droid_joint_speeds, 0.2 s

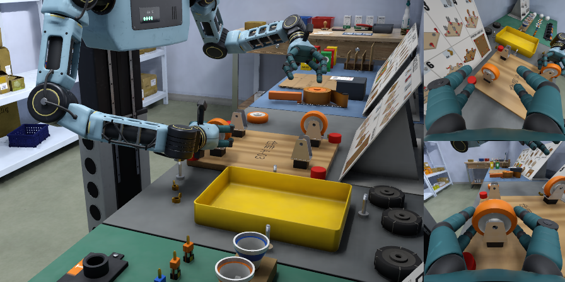R joints 3 27 -32 93 105 -74 -6, 315 0 926, -26 94 -21, 96 26 0, 61, tips 19 -38 131, 19 39 131, -19 39 131, -19 -39 131. L joints -27 38 31 121 94 -68 45, 420 303 1050, 56 -66 -50, -70 -70 14, 73, tips 18 45 131, 19 -45 131, -19 -44 131, -19 44 131. Torso joints 803. Base. Camera 1019 -920 1316, -58 74 -34, 79 61 -1

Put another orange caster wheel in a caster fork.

[0.00, 0.00, 0.00, 0.00, 0.00, 0.00, 0.00, 0.48, 0.002, -0.065, 0.007, -0.005, 0.105, 0.015, -0.005, 0.110, 0.015, -0.005, -0.105, 0.015, 0.00, 0.00, 0.00, 0.00, 0.00, 0.00, 0.00, 0.35, 0.000, 0.000, 0.000, 0.000, 0.000, 0.000, 0.000, 0.000, 0.000, 0.000, 0.000, 0.000, 0.000, 0.000, 0.000, 0.00]
